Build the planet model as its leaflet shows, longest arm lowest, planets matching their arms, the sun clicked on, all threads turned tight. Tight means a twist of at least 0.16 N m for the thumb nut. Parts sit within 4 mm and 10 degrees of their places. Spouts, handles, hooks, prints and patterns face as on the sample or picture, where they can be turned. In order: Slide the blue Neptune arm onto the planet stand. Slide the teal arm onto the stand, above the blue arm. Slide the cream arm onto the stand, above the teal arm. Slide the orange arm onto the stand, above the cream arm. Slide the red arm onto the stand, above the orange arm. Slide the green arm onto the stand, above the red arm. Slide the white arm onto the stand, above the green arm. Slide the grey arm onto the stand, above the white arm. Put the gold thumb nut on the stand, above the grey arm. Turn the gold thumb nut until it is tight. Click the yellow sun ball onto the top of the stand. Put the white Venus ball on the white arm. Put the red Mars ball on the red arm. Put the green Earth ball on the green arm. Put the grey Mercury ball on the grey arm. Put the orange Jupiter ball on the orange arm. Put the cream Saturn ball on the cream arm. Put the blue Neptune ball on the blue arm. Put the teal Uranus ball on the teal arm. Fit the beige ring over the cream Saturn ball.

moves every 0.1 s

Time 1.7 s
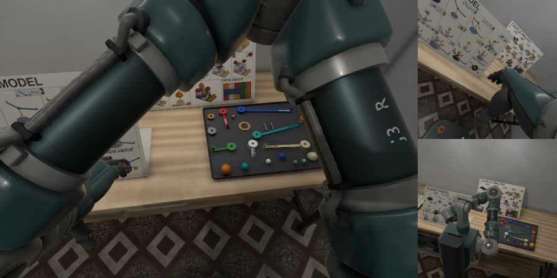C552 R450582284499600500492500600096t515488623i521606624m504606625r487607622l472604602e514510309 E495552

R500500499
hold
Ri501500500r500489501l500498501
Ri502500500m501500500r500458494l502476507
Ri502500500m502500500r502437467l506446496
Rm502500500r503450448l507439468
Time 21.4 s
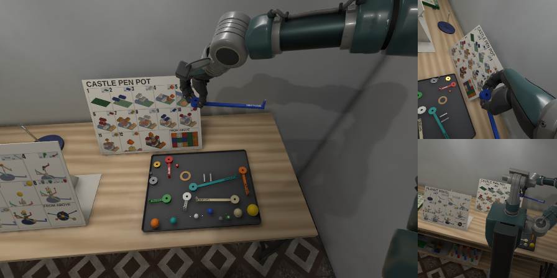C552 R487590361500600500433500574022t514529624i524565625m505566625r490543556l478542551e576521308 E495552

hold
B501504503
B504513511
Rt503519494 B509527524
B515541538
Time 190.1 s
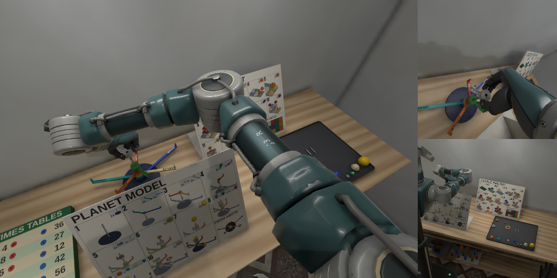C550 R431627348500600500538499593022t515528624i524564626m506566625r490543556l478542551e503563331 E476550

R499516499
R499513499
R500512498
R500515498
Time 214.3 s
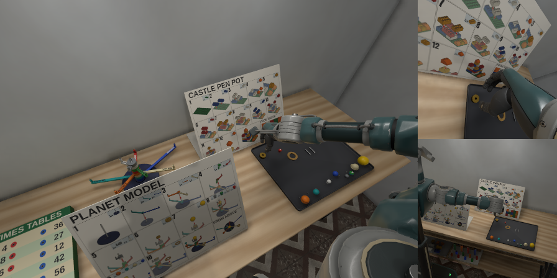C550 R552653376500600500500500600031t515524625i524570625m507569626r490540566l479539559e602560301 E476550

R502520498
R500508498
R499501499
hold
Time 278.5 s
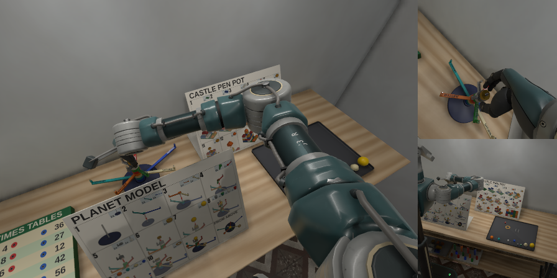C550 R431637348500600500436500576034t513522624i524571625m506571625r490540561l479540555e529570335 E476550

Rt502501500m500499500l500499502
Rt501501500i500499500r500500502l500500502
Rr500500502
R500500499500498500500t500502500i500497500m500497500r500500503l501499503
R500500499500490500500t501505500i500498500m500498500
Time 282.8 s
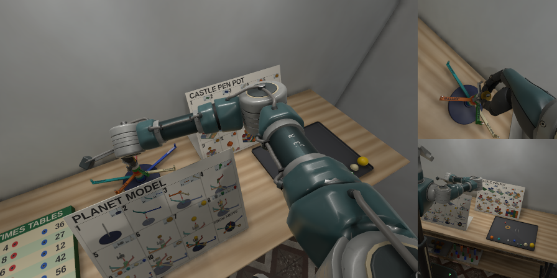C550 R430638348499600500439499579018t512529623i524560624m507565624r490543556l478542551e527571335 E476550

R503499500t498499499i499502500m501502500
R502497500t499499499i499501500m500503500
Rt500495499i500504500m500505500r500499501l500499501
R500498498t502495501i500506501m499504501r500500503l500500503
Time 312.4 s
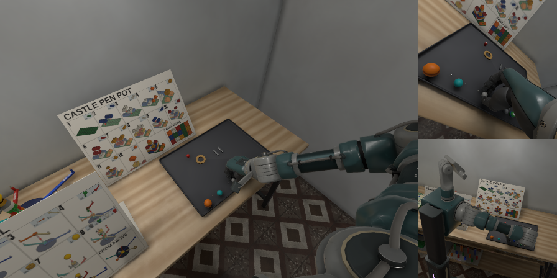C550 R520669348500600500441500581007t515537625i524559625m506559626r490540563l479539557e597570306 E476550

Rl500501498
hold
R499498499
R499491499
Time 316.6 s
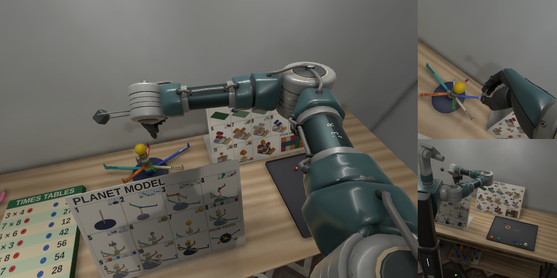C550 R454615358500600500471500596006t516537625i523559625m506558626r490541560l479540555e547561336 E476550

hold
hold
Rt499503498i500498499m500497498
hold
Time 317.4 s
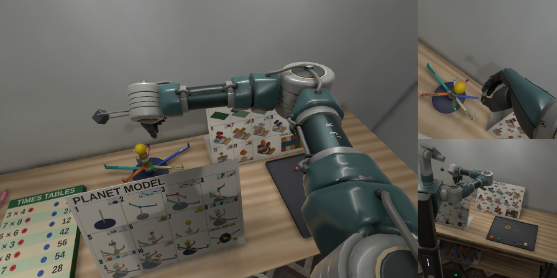C550 R453615359500600500471500596006t515537624i524559625m506557625r490541560l479540555e544561336 E476550

R494501499500502500500
R487504500500505500500
R476508502500509500500
R470512503501513500500
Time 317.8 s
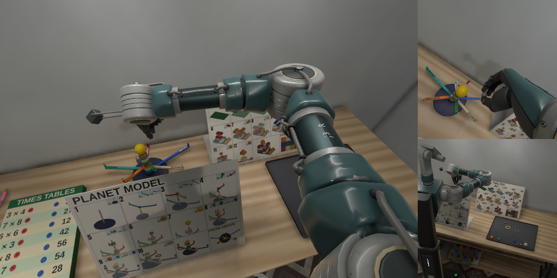C550 R448617359500600499477500597006t515537624i524559625m506557625r490541560l479540555e538563336 E476550

R463517504501515500500
R461521504501516500500
R465524504501515500500e450514491
R472525503501512500500t501504500m500499500e460512490
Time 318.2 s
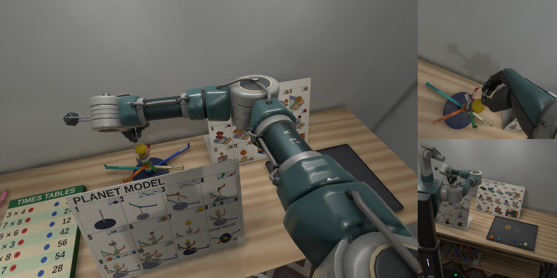C550 R434625361500600500498500600006t515537624i524559625m506557625r490541560l479540555e519568334 E476550

R484522501501507500500
R493518499
R499509499501501500500
hold
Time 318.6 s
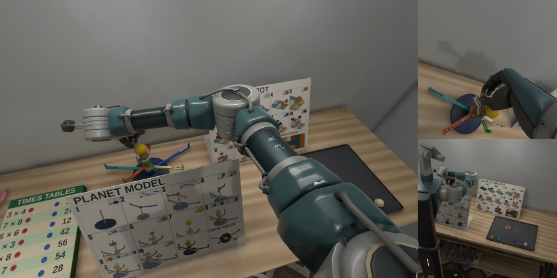C550 R430632362500600500505500600006t516537625i524559625m506557625r490541560l479540555e512572332 E476550

R499500499
hold
hold
hold
hold
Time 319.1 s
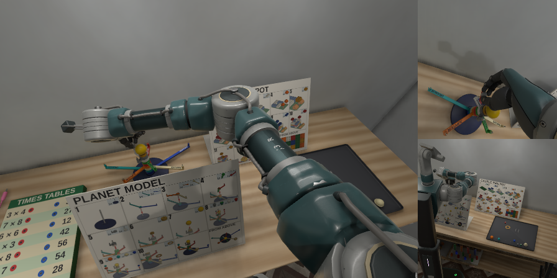C550 R430633362500600500505500600006t516537625i524559625m506557625r490541560l479540555e512572332 E476550

R499502497499500501500
R499505496498500502500
R499507497
R499506498
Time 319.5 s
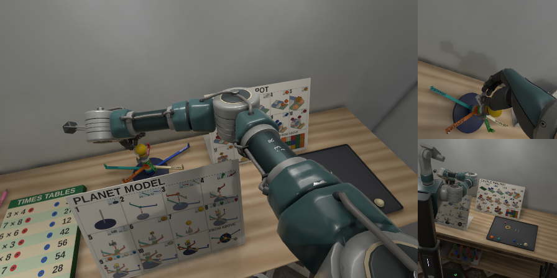C550 R430635362498600499505502600006t516537625i524559625m506557625r490541560l479540555e513573332 E476550

R499506498
R499505498
R500503499
hold
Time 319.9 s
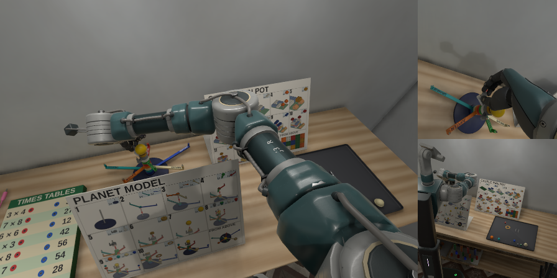C550 R429636361498600499505502600006t516537625i524559625m506557625r490541560l479540555e512575331 E476550

hold
hold
R500502498t500506498i499497499m500497498
R500504498t501511497i499495499m499495498
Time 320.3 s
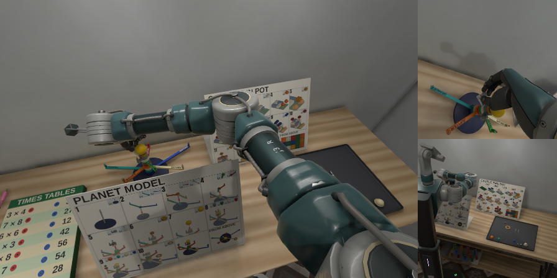C550 R429637361498600499505501600005t516538625i524559625m506557624r490541560l479540555e512575331 E476550

R500506498t501515495i499492498m499493497r499501498l500500498
R500507499r499500497
R500508499t501514495i498491497r500501497l500501498
R500508499i498491497r500501498l500501498
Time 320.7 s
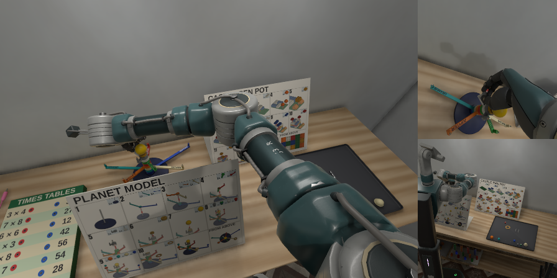C550 R429638362498600499505501600003t516539624i524559625m505554623r490542557l478541553e512576331 E476550

Rm500497499r500501498
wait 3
R500506498
R500508498
R501510498
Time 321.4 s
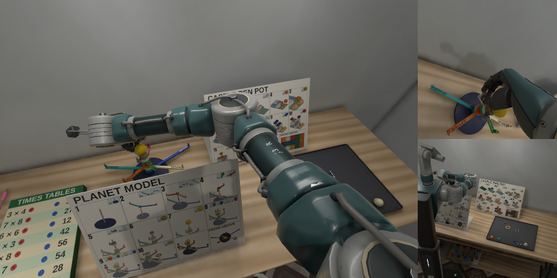C550 R429638362498600499505501600002t516539624i524559625m505554624r490543556l478542551e511576332 E476550

hold
hold
R500504498t500507498i499495499m500499500
R500500498t500500501i500499500m500499500
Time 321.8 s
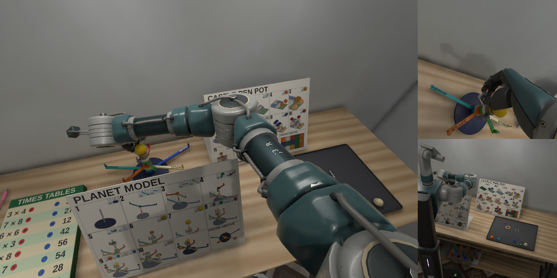C550 R429638362498600499505501600003t516539624i525559625m505554624r490543556l478542551e511576332 E476550

R500500498t500499500i500501500m500501500
Rt500499500i500502500m500502500
Rt500499499i500503500m500503500
Rt500498499i500503499m500504500
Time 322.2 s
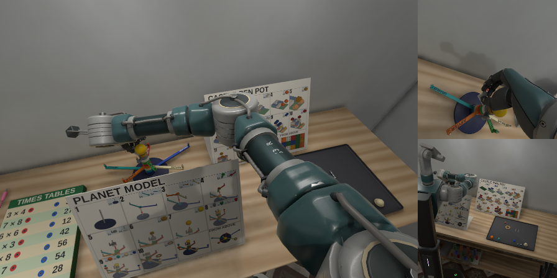C550 R429638361498600499505502600007t515537625i525561626m505556623r490543556l478542551e512576331 E476550

Rt500497499i500503499m500504500
Rt500498500m500503500
R500498499t500496501m500504501r500499502l500500501
R500496499t500496500i499499500m501504501r500497503l500499504
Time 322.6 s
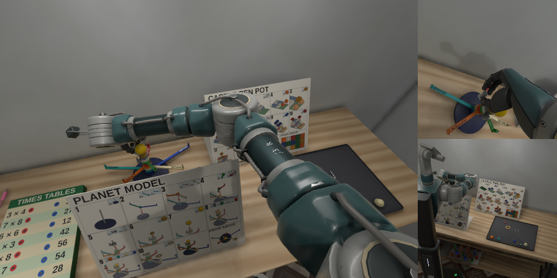C550 R430638361498600499505502600014t515533624i525564625m505560624r490542556l478542552e512576331 E476550

R500489499t500497500m501502501r500498506l500499503e500493502
R500481498i499499501m501501501r500499504l501498505e500487504
R503472499l501500503
R509469498500502500500r500500502l500500502
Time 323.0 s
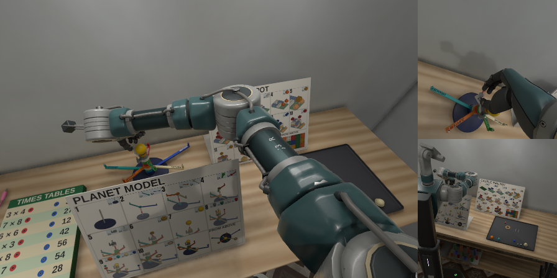C550 R430631361498600499505501600017t515531624i524563626m506563625r490540562l478540557e513571332 E476550

R521469499500504500500r500500502l500500502
R535475498500507499500r500500502
R547482499500509499500r500500502
R554489498500511500500r500500502e543495505
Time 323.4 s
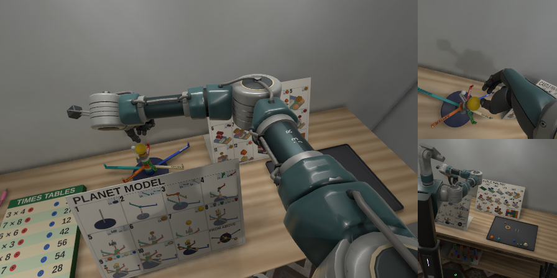C550 R442621361498600499513501599017t515531624i524563626m506563625r490540564l478540559e524567335 E476550

R557495498500511500500l501499501e546495503
R558498498500511499500
R558501498499511499500
R557503498499512499500
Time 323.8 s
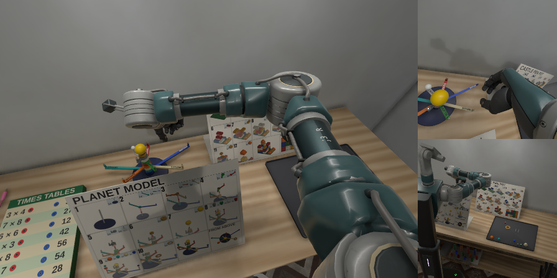C550 R465620361498600499528501596017t515531624i524563626m506563625r490540566l479539560e543566335 E476550

R557505498500512499500
R557506499500511499500e546499489
R557506499500511499500e546496487
R557508498500511499500e546497484
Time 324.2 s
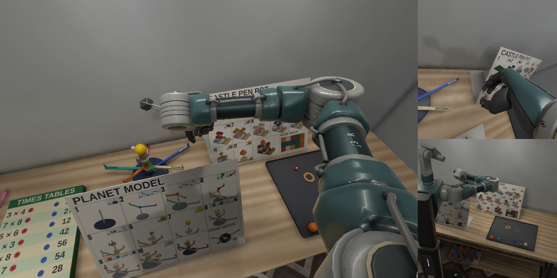C550 R488622361498600499543501590017t515531624i524563626m506563625r490540566l479539560e561567331 E476550

R557509497500511499500e545499481
R557509498500511499500e543497479
R556509498500512500500
R556511498500512500500
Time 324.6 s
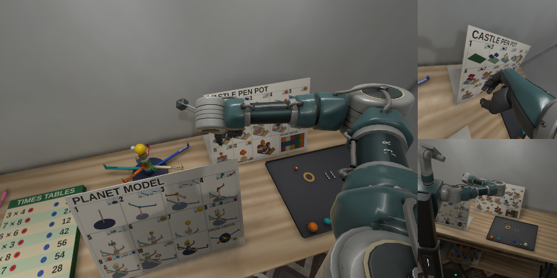C550 R511626361499600500557501582017t515531624i524563626m506563625r490540566l479539560e578566323 E476550

R556512498500511499500
R556512499500511499500
R556512499500511499500
R556513498500511500500
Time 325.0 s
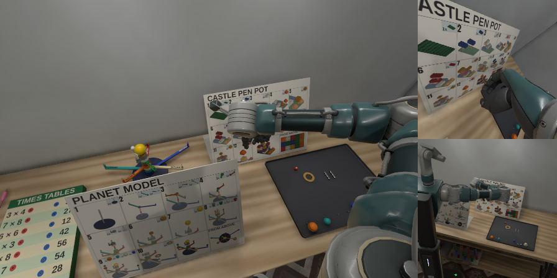C550 R534631361499600500569501573017t515531624i524563626m506563625r490540566l479539560e592564312 E476550

R555515498500511500500
R555516498500511499500
R555517499500511499500
R554518499501510499500
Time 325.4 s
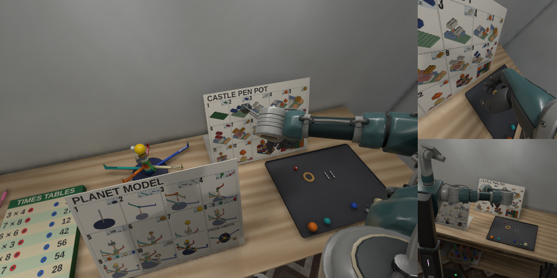C550 R556638361499600500579501561017t515531624i524563626m506563625r490540566l479539560e602561302 E476550

R553521498501510500500
R552524498500510499500
R547527498500510499500
R538530499500508500500
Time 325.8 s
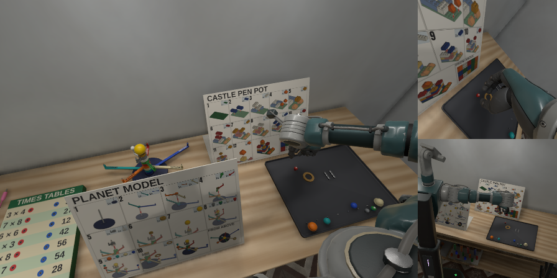C550 R577648361500600500587500550017t515531624i524563626m506563625r490540566l479539560e606559296 E476550

R525530498500505500500
R513525498
R503517499
hold
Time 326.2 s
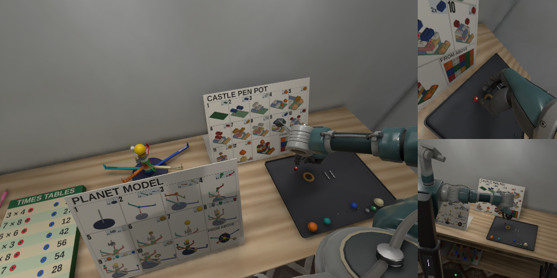C550 R584658361500600500589501546017t515531624i524563626m506563625r490540566l479539560e605561296 E476550

R499501499
hold
hold
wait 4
R497507498
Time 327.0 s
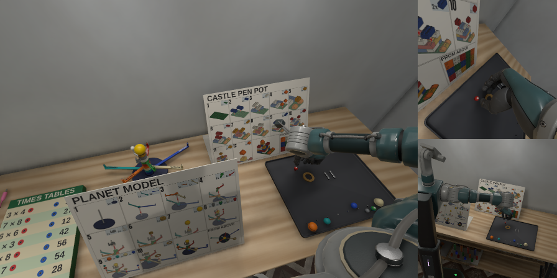C550 R584659361500600500589500546017t515531624i524563626m506563625r490540566l479539560e605561297 E476550

R496515498e493506510
R496521498
R497520500
R498518498
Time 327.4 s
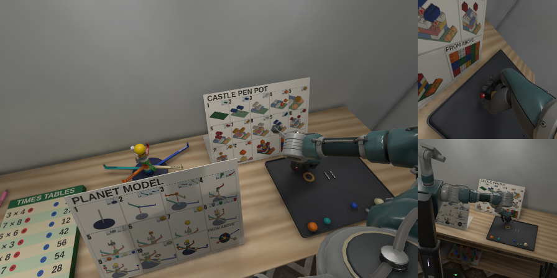C550 R582667361500600500589500546017t515531624i524563626m506563625r490540566l479539560e602564300 E476550

R499514498
hold
R500502499
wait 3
Rt500505500i500494500m500495500
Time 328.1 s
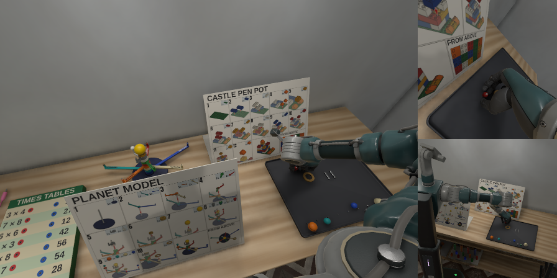C550 R582670361500600500589500546017t515531624i524563626m506563625r490540566l479539560e601566302 E476550

hold
Rt500505500i500493499m500495500
Rt500504500i500493499m500495500
Rt500499500i500497500m500495500
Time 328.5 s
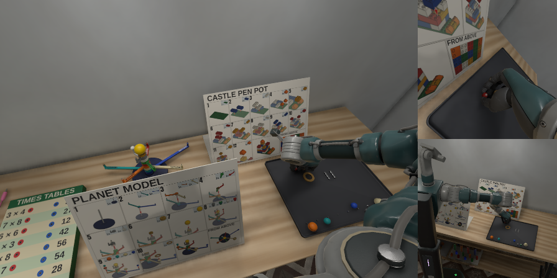C550 R582670361500600500589500546008t515534625i524556626m506558626r490540566l479539560e601566302 E476550

Rt500504498i499499499m500499499
Rt501506498i499499499r500501498l500500498
Rt501508498i499498499m500499499r500500497l500500497
Rr500500497
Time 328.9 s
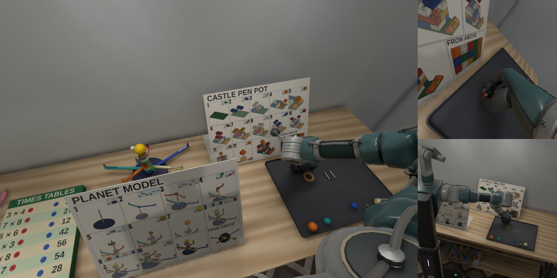C550 R582670361500600500589500546007t515535624i524557626m507558625r490540564l479539558e601566302 E476550

Rm500497499r500500497l500501498
hold
hold
R499490499
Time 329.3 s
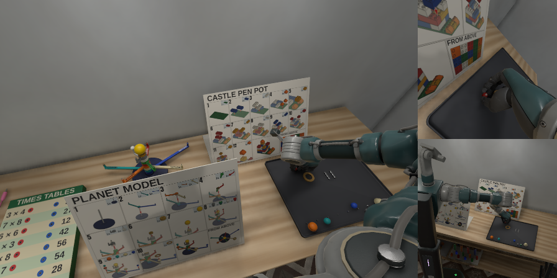C550 R582670361500600500589500546007t515535624i524557626m507557625r490540561l479540556e601566302 E476550

R499480499
R497465498
R494455497
R486448496501499500500
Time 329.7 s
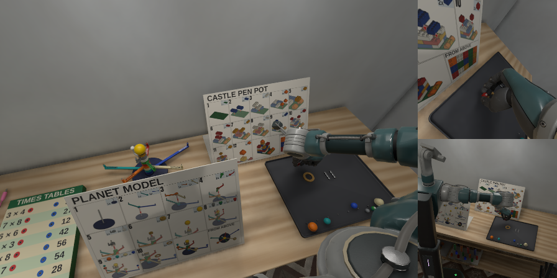C550 R581658360500600500589500546006t515536624i524556626m507557625r490540561l479540556e604561297 E476550

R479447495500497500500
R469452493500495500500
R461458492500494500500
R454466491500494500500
